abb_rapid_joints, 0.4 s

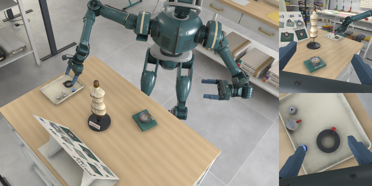R joints 61 109 -85 110 -118 50 67, 320 -622 61, 32 -37 -87, -76 -64 0, 85. L joints 36 40 -11 97 -55 78 -62, 466 164 285, 3 -100 -7, -99 -2 -13, 110. Torso joints 300. Base. Camera 1412 -119 1242, -66 -4 -75, -13 99 7
T_ROB_R: MoveAbsJ [60.9,108.7,-85.0,109.5,-118.2,50.1,66.9], vmax, fine, tool0;
T_ROB_R: g_MoveTo 85.2;
T_ROB_L: MoveAbsJ [36.4,40.3,-11.2,97.0,-54.5,77.8,-61.9], vmax, fine, tool0;
T_ROB_L: g_MoveTo 110.0;
Set_torso [300.2];
Set_base [0.0,0.0,0.0];

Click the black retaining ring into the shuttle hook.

T_ROB_R: MoveAbsJ [59.9,106.5,-86.9,106.2,-119.4,47.1,67.5], vmax, fine, tool0;
T_ROB_R: g_MoveTo 70.2;
Set_base [0.0,-0.1,0.0];
